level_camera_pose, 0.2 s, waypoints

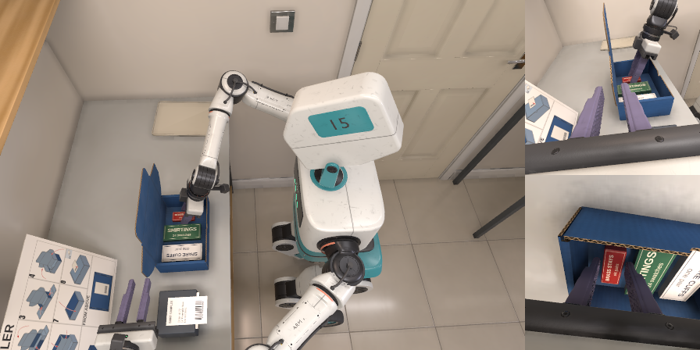R -255 1141 527, -37 93 -3, 6 -1 -100, 42. L -311 961 242, -6 35 94, 100 -1 7, 30. Base. Camera 2005, 1 86 52, 100 -1 0
R436785382463593497506499400042 L422740310494535594600499507030 B500500500

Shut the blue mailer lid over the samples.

R436777382463593498505500400042 B501500500
